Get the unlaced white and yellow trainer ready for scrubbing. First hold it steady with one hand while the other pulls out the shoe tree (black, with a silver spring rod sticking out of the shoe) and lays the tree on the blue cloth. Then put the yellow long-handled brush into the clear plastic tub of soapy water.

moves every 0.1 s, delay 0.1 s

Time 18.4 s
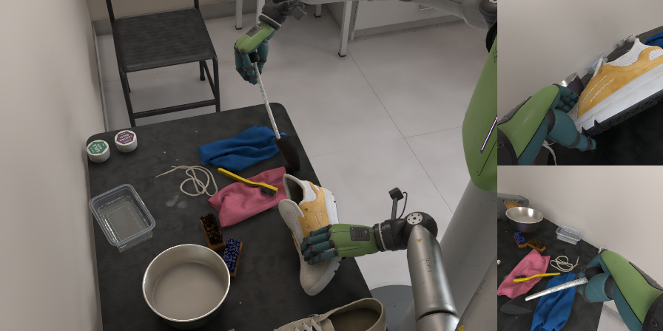C548 R505715521505594466409490460000t513546622i522547625m504549626r487547622l473549609e604677571 L542755416454589504589546497071t514497626i521408626m504413627r488415622l472415609e582707329

hold
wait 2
R500500500
hold
hold
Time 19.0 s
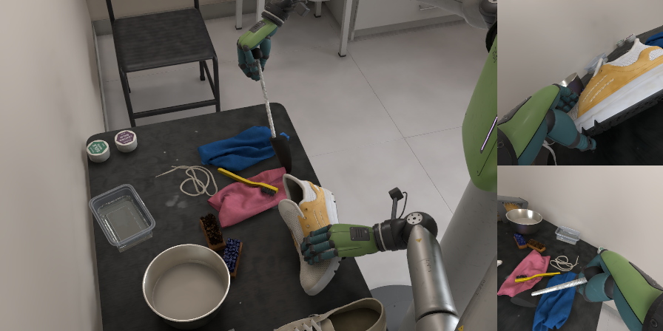C548 R506714522505593465409490460000t512546623i522547625m504549626r487547622l473549609e606676572 L542755416454589504589546497071t514497626i521408626m504413627r488415622l472415609e582707329

hold
Lt501479501r499504500
hold
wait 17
R498505507 L498504498500499497500
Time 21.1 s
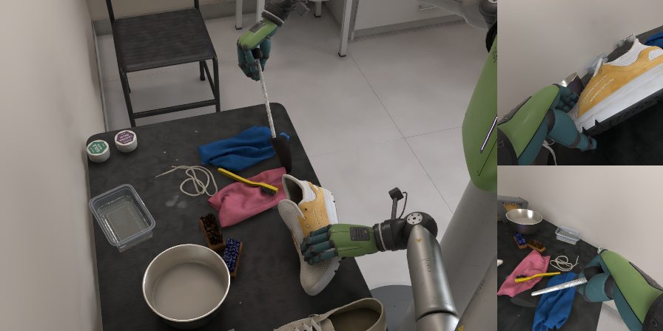C548 R506714522505593465409490460000t512546623i522547625m504549626r487547622l473549609e606676572 L542755416454589504589546497071t515497626i521408626m504413627r487415622l472415609e582707329

R496511514499501500500 L496503498500497495500
R494518522 L494502499500496492500
R493523527498501500500 L493501499500495489500t499479501r501504500
R494527529498502500500i499493497 L491501499500493488500
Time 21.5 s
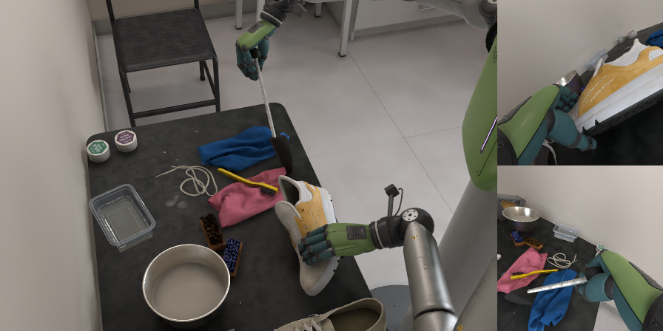C548 R504719528505593464408489461000t512546623i521547625m504549626r487547622l473549609e606678572 L541754416460592503592540500071t515497626i521408626m504413627r487415622l472415609e581707329

R495530529498502500500 L491501499500493487500
R497532527 L491500498501493487500
R498533525499501501500 L491500498502493487500e490496505
R500535524499502501500 L492501498502493487500e490496504
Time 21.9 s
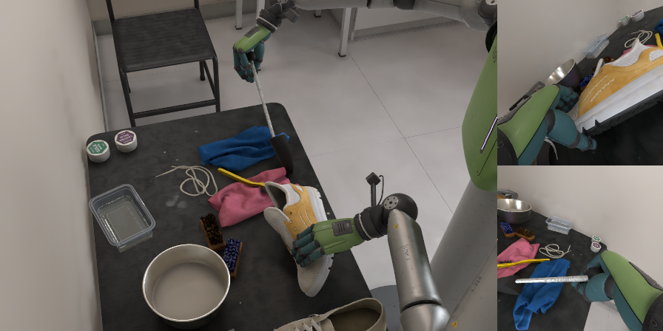C548 R502732540504592461408488464000t513546623i522546624m504549626r487547622l473549609e605683569 L538754416476597501597524510072t515497626i521408626m504413627r488415623l472415609e578706332

R501535522498502501500 L492501497502493487500
R502532518 L492502496502493486500
R503530515499501500500t504512495 L492503496502493486500
R502524512 L493503497503494487500
